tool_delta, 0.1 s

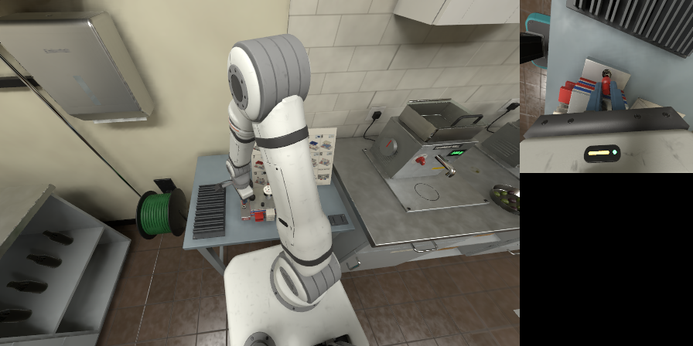R -72 665 400, 0 100 0, -52 0 85, 13. Base. Camera 1620, 0 77 64, 100 0 0

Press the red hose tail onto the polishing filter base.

R501499501500500500487 B500500500
